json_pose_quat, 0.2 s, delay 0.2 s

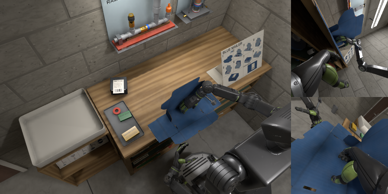R 453 -33 797, 1 0 -100, 8 100 0, 65, tips 16 5 124, 21 86 125, 4 85 125, -12 87 122, -28 89 109. L 223 129 762, -19 -94 29, -98 19 -1, 83, tips 15 2 124, 21 -96 126, 4 -96 125, -13 -96 122, -27 -97 106. Base. Camera 98 551 1990, 43 -28 -86, -53 -85 0
{"right": {"position": [0.453, -0.033, 0.797], "rotation": [0.007, 0.042, 0.999, 0.002], "gripper": 0.065, "thumb": [0.016, 0.005, 0.124], "index": [0.021, 0.086, 0.125], "middle": [0.004, 0.085, 0.125], "ring": [-0.012, 0.087, 0.122], "little": [-0.028, 0.089, 0.109]}, "left": {"position": [0.223, 0.129, 0.762], "rotation": [0.619, 0.376, -0.462, 0.512], "gripper": 0.083, "thumb": [0.015, 0.002, 0.124], "index": [0.021, -0.096, 0.126], "middle": [0.004, -0.096, 0.125], "ring": [-0.013, -0.096, 0.122], "little": [-0.027, -0.097, 0.106]}, "base": [0.000, 0.000, 0.000]}

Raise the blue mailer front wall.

{"right": {"position": [0.450, -0.037, 0.778], "rotation": [0.002, 0.043, 0.999, -0.001], "gripper": 0.064, "thumb": [0.015, 0.009, 0.124], "index": [0.021, 0.087, 0.125], "middle": [0.004, 0.087, 0.126], "ring": [-0.012, 0.088, 0.122], "little": [-0.028, 0.090, 0.109]}, "left": {"position": [0.255, 0.104, 0.753], "rotation": [0.626, 0.369, -0.447, 0.522], "index": [0.021, -0.095, 0.125], "middle": [0.004, -0.095, 0.125], "ring": [-0.012, -0.096, 0.122], "little": [-0.028, -0.097, 0.106]}}
